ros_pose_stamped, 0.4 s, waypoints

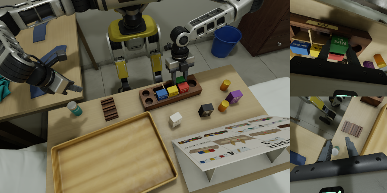R 405 -284 978, -29 32 -91, 75 67 0, 37. L 388 142 851, 26 3 -97, -11 99 0, 42. Base. Camera 805 -78 1471, -51 7 -86, 21 98 -5
right_pose: {position: {x: 0.4051, y: -0.2844, z: 0.9776}, orientation: {x: -0.399, y: -0.891, z: -0.088, w: 0.199}}
right_gripper: {position: 0.0373}
left_pose: {position: {x: 0.3881, y: 0.1417, z: 0.8514}, orientation: {x: -0.056, y: 0.990, z: 0.008, w: 0.131}}
left_gripper: {position: 0.0420}
base: {forward: 0.0000, left: 0.0000, turn_left: 0.000}

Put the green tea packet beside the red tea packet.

right_pose: {position: {x: 0.4048, y: -0.2842, z: 0.9780}, orientation: {x: -0.399, y: -0.891, z: -0.088, w: 0.199}}
left_pose: {position: {x: 0.3881, y: 0.1417, z: 0.8505}, orientation: {x: -0.056, y: 0.990, z: 0.008, w: 0.132}}
left_gripper: {position: 0.0570}
base: {forward: -0.0001, left: 0.0000, turn_left: 0.000}
